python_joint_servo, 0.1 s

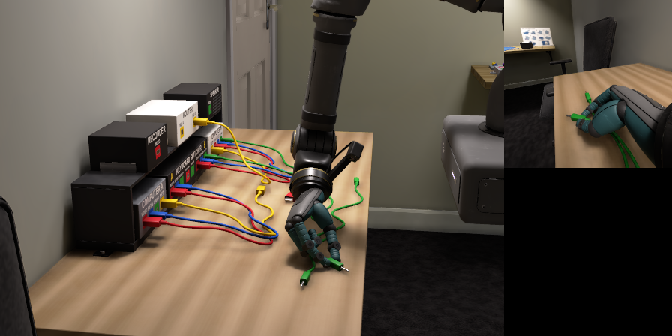R joints 15 62 1 110 -112 -58 69, 338 98 771, -54 48 -69, 66 75 0, 1, tips 14 29 103, 13 48 104, 6 37 54. Torso joints 580. Base. Camera 283 1009 1165, 17 -95 -28, -98 -17 -1
arm.servo_j([0.259, 1.081, 0.020, 1.913, -1.956, -1.019, 1.212])
arm.gripper.move(0.001)
arm.move_thumb(0.014, 0.029, 0.103)
arm.move_index(0.013, 0.048, 0.104)
arm.move_middle(0.006, 0.037, 0.054)
torso.move(0.580)
base.move(0.000, 0.000, 0.000)

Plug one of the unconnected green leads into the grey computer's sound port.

arm.servo_j([0.265, 1.017, 0.019, 1.964, -1.944, -1.022, 1.227])
arm.gripper.move(0.000)
arm.move_thumb(0.014, 0.034, 0.102)
arm.move_index(0.014, 0.043, 0.103)
arm.move_middle(0.006, 0.038, 0.053)
